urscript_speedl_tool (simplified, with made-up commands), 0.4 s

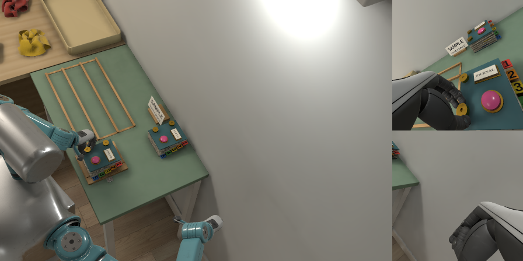R 229 1492 581, 1 100 0, 77 -1 64, 0, tips 21 44 80, 18 48 125, 6 43 74. L -251 1578 950, 0 100 0, -51 0 -86, 22, tips 15 -27 124, 24 -62 125, 7 -66 125. Base. Camera 1665, 10 82 56, 99 -12 0

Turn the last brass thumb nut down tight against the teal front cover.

right: speedl(in_tool([0.000, 0.000, 0.000, 0.00, 0.00, 0.00]), a=5)
right: rq_move(255)
right: set_thumb([0.000, 0.000, 0.000])
right: set_index([0.000, 0.000, 0.000])
right: set_middle([0.000, 0.000, 0.000])
left: speedl(in_tool([0.000, 0.001, 0.001, 0.00, 0.00, 0.50]), a=5)
left: rq_move(248)
left: set_thumb([0.003, -0.028, -0.008])
left: set_index([0.000, 0.020, -0.005])
left: set_middle([-0.003, 0.012, -0.005])
set_base([0.000, 0.000, 0.000])
